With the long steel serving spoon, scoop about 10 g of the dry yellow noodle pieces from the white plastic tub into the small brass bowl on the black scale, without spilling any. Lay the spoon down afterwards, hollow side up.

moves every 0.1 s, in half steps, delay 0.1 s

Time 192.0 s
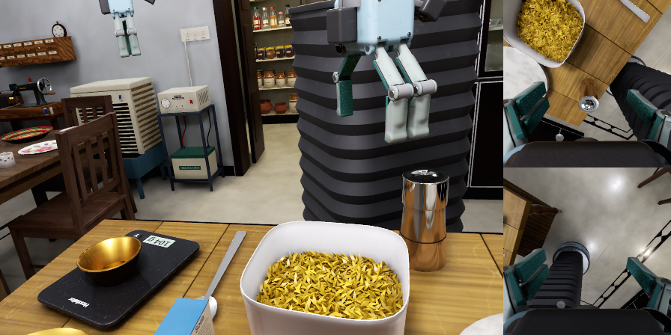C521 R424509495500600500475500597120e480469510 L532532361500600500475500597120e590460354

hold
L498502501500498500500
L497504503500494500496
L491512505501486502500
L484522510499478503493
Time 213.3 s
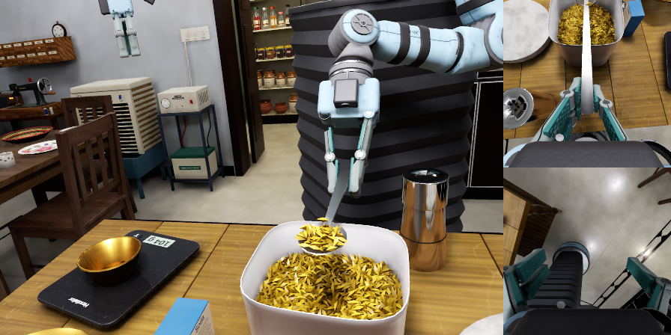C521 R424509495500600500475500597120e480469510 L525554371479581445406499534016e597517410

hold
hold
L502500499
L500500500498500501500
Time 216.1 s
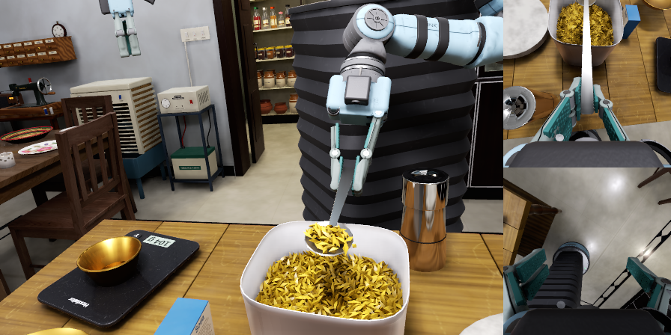C521 R424509495500600500475500597120e480469510 L526553371471581449407488534016e602513404

L499496503
hold
hold
hold
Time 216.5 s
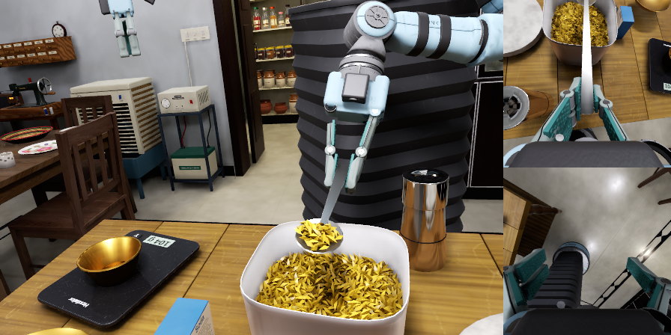C521 R424509495500600500475500597120e480469510 L524553372469581451407485534016e602513403

hold
L500500500
L496502501499502498500
L491504505497504497500
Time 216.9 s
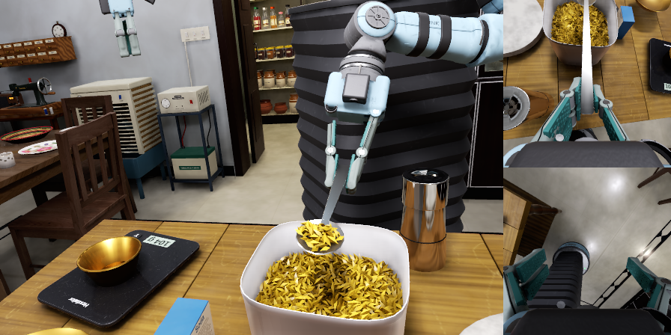C521 R424509495500600500475500597120e480469510 L525553372469581451407485535016e602513403

L484506510494508494500
L477508514491512492500
L470512518491516491500
L463516523491520491500
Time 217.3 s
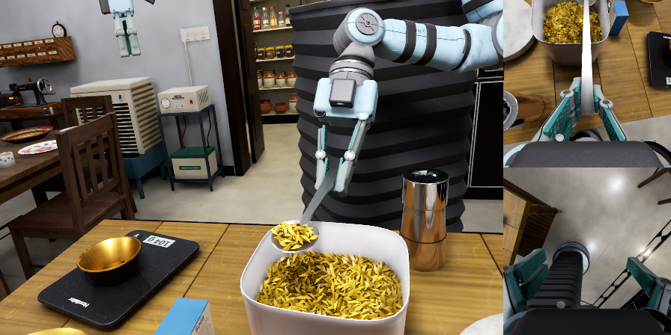C521 R424509495500600500475500597120e480469510 L521555374469581449409491541016e598516408

L458518525491522491500
L456518525494524494500
L457518523495526497500
L456520521497526499500
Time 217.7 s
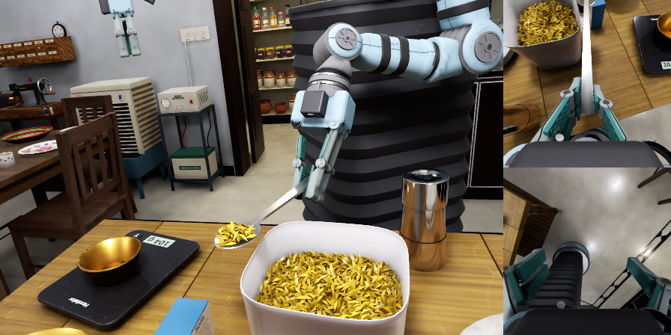C521 R424509495500600500475500597120e480469510 L512559378466580450417500556016e590520419

L454520522498524501500
L453520522500524500500
L452520520501526502500
L451520518501526502500
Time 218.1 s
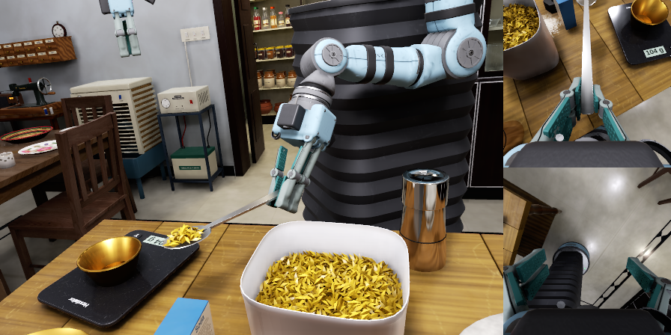C521 R424509495500600500475500597120e480469510 L502563383459580456428502570016e585521422

L451522516501524502500
L451520516501524502500
L452518514501524502500
L453518511501522502500
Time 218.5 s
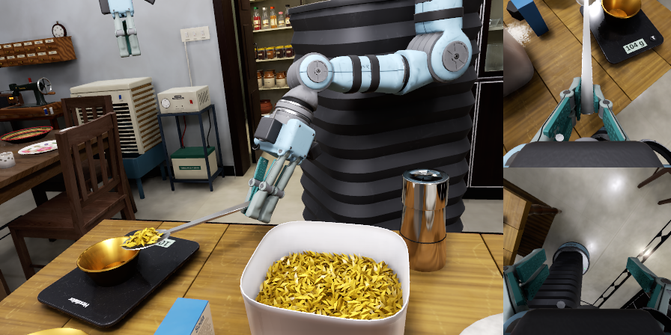C521 R424509495500600500475500597120e480469510 L492568386451580464442501581016e579522422

L458516508502520499500
L464510506502518499500
L472502503503514497500
L480494503506510494500
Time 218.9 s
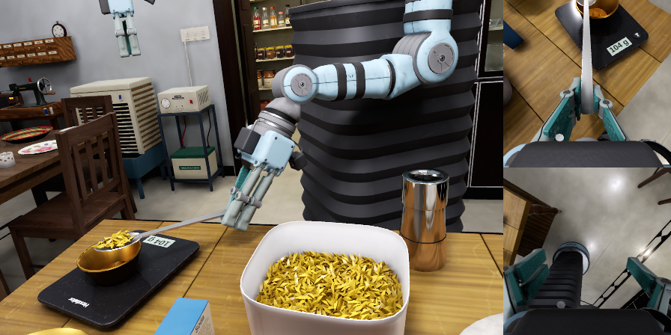C521 R424509495500600500475500597120e480469510 L483571388448581472454501589016e572522419

L486484503509508491500
L491474503513506487500
L494466500517504482500
L497460499520502478500
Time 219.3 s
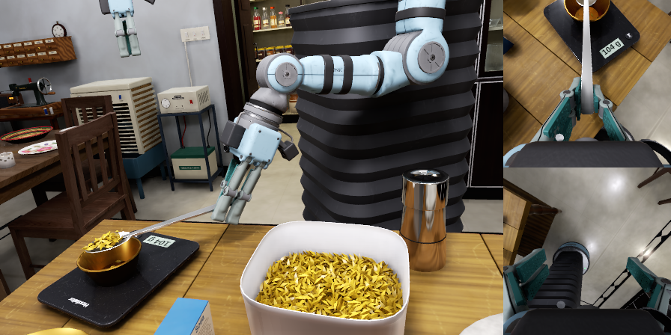C521 R424509495500600500475500597120e480469510 L480568388454587481459498591016e566521415

L497454497522500478500
L496452495522500478500
L496454493523500475500
L493456492523500475500
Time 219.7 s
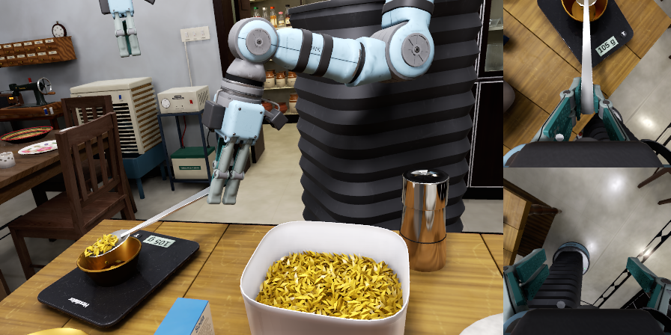C521 R424509495500600500475500597120e480469510 L480558388469595496459491591016e556517407

L490456489522498478500
L489458487522498478500
L487460487522500478500
L487462485521500480500
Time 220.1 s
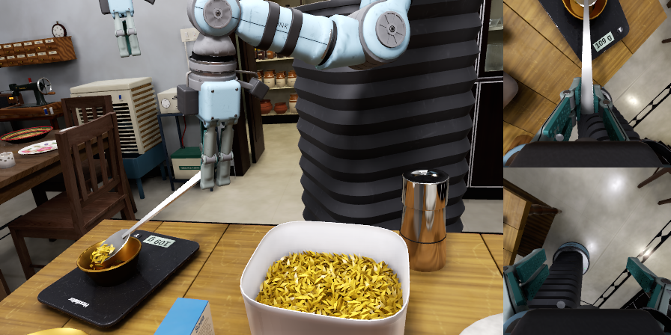C521 R424509495500600500475500597120e480469510 L478550386486598512456483588016e543509398

L487468487516498484500
L491476491511498488500
L492482494508500491500
L494488496504500494500
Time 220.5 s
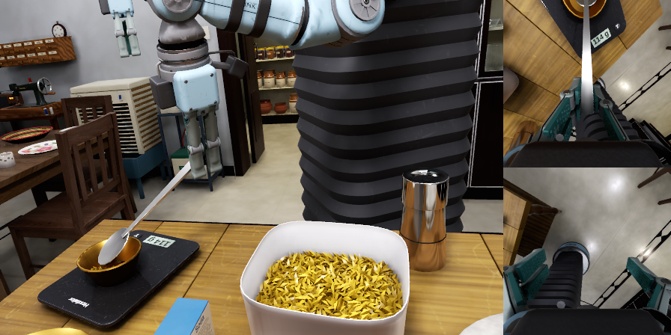C521 R424509495500600500475500597120e480469510 L475544383498597524453478586016e532499393

hold
hold
hold
hold
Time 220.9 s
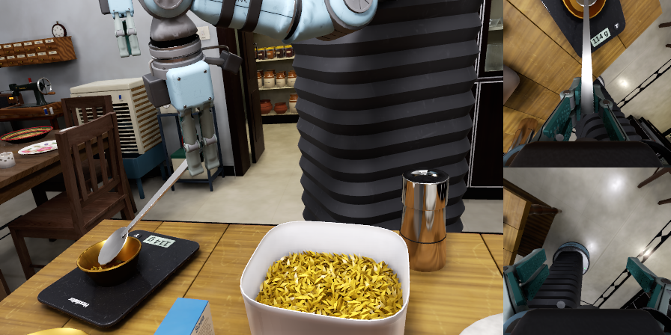C521 R424509495500600500475500597120e480469510 L475543383500597525453478585016e529496392

hold
L498500501
hold
hold
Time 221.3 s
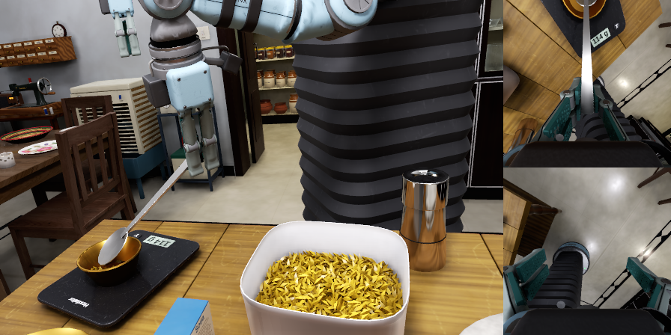C521 R424509495500600500475500597120e480469510 L474543383500597525453478585016e529496392

hold
L506502500497500505500
L515508501496498512500
L534516499490498520500
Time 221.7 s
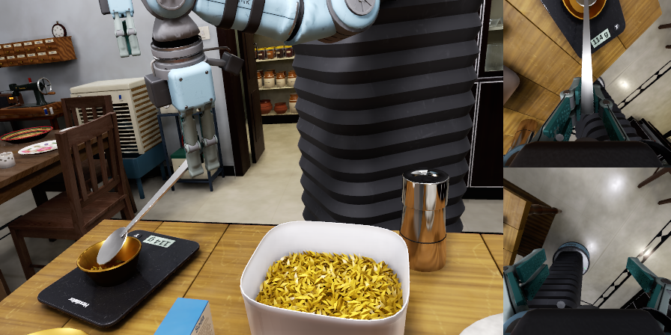C521 R424509495500600500475500597120e480469510 L475544383497597523453478586016e530497392

L553524501485498524500
L575530502482496527500
L591536508479494526500
L602540514478490522500
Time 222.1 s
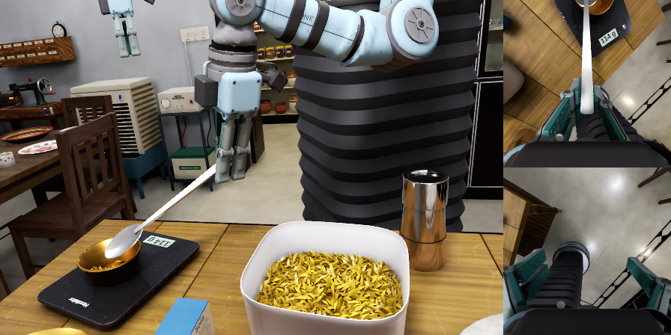C521 R424509495500600500475500597120e480469510 L487549383478597511454480587016e550509392

L604544522480488517500
L603548525481484513500
L602552527480482511500
L598554528480482511500
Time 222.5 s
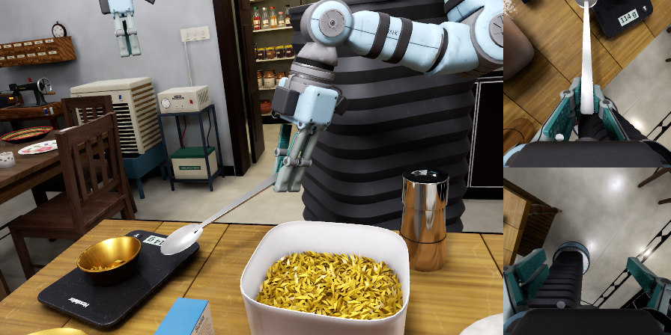C521 R425509495500600500475500597120e480469510 L508558387466594493448487584016e583515396

L599556530482482510500
L597556531484482508500
L599560530482482508500
L596560529481484506500
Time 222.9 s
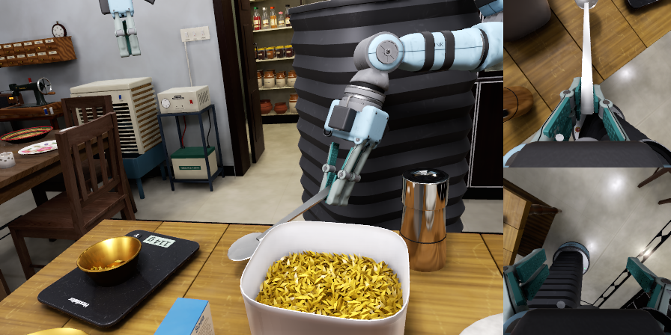C521 R424509495500600500475500597120e480469510 L528569394461589476438493578016e607513413

L596560527483486506500
L582554525487488504500
L570550519491490503500
L542540511494492502500
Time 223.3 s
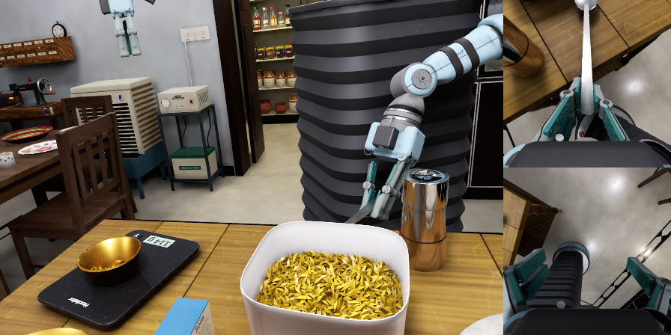C521 R425509496500600500475500597120e480469510 L546581399459583462431499572016e620506432

L520532504
L504520501
L501512497
hold
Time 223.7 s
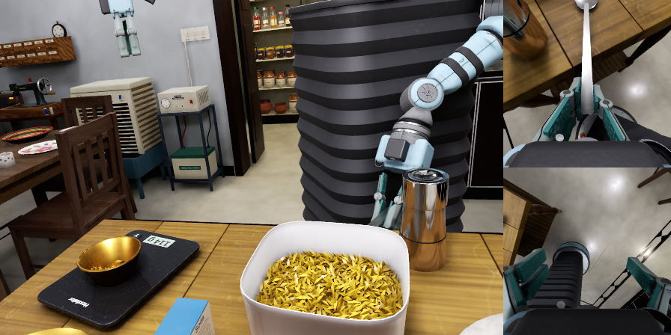C521 R424509495500600500475500597120e480469510 L550587400459582459429499570016e621505435

L500504500503500497500
L500502500
hold
L502502499500500500524
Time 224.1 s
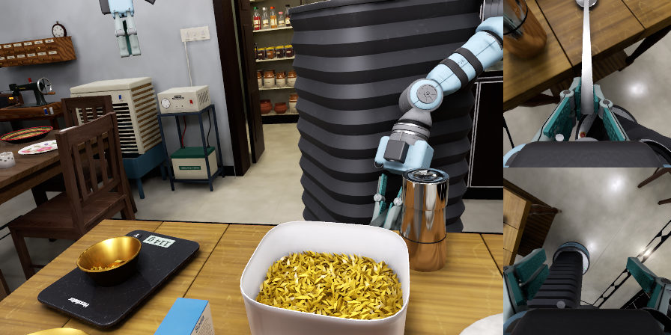C521 R424509495500600500475500597120e480469510 L550587399460582460429499570016e620505435

hold
L500500500
hold
L500498500
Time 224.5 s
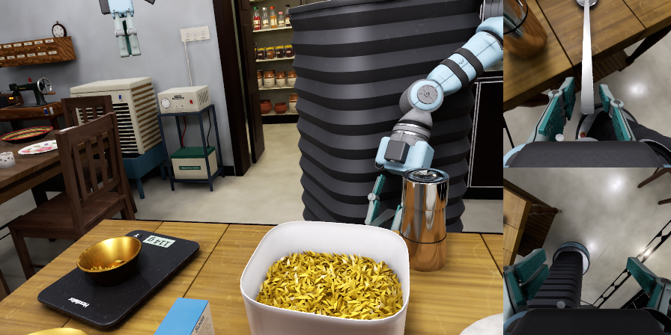C521 R424509495500600500475500597120e480469510 L550587399460582460429500570040e620505435

L503488503
L506474506500500500507
L509454509
L513436513500500500512
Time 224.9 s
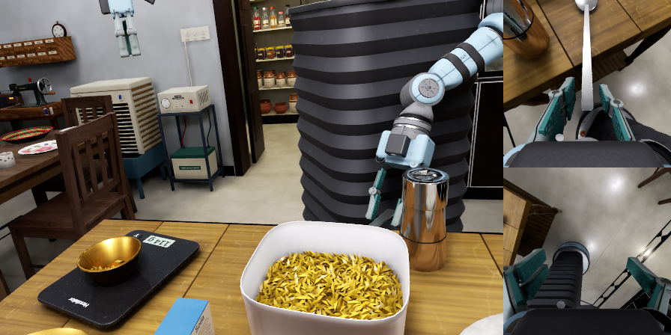C521 R424509495500600500475500597120e480469510 L550584400460582460429500570043e622504435

L516424516
L515426514
L512444511
L506464506
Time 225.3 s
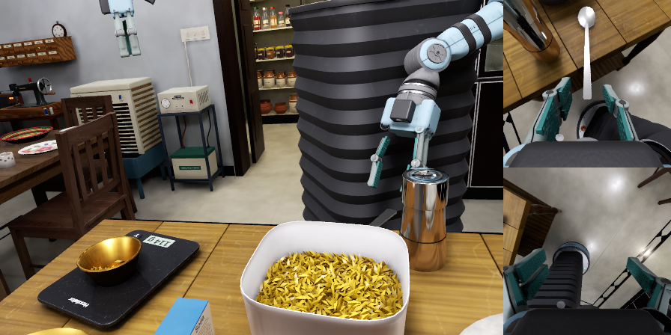C521 R424509495500600500475500597120e480469510 L554569403460583460429500570052e628496440

L501482504
L500492500498500501503
hold
hold
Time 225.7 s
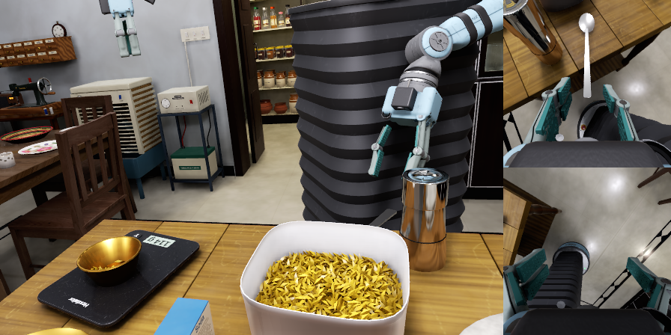C521 R424509495500600500475500597120e480469510 L554565404460582460429500570055e630494442

hold
hold
hold
hold
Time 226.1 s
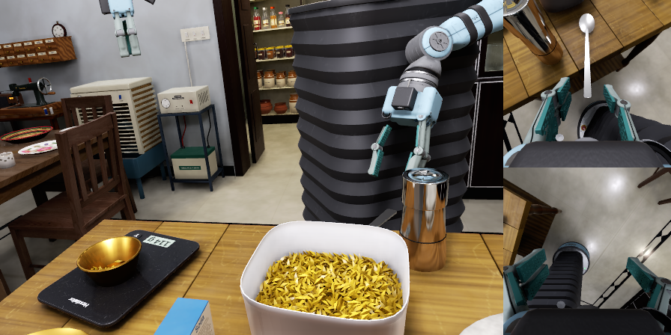C521 R424509495500600500475500597120e480469510 L554565404460582460429500570055e630494442

hold
hold
hold
hold
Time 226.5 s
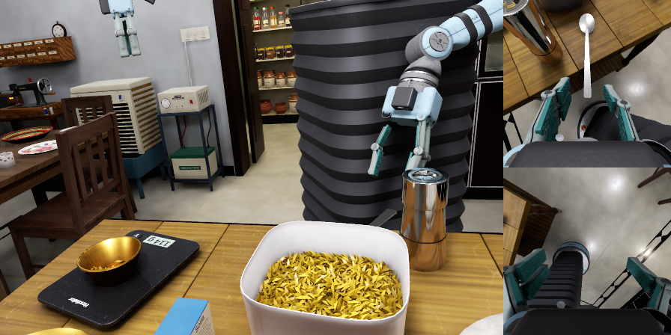C521 R424509495500600500475500597120e480469510 L554565404460582460429500570055e630494442

hold
hold
hold
hold
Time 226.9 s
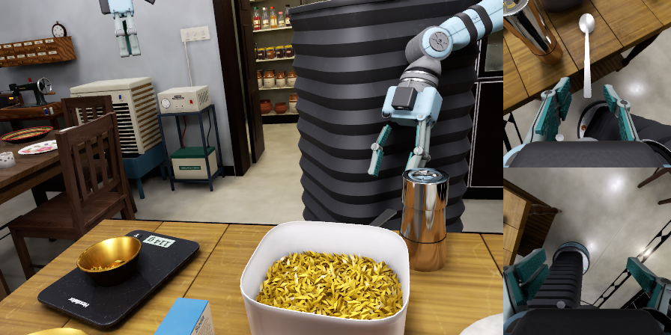C521 R424509495500600500475500597120e480469510 L554565404460582460429500570055e630494442

hold
hold
hold
hold
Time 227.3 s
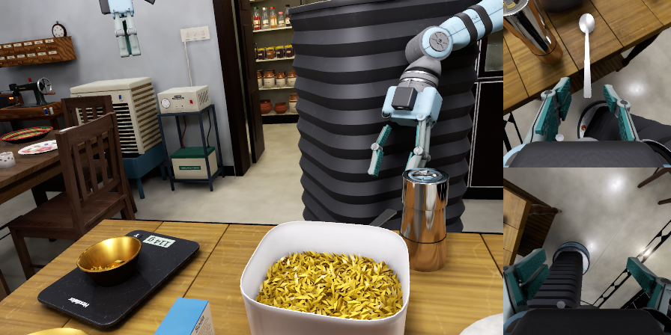C521 R424509495500600500475500597120e480469510 L554565404460582460429500570055e630494442

done
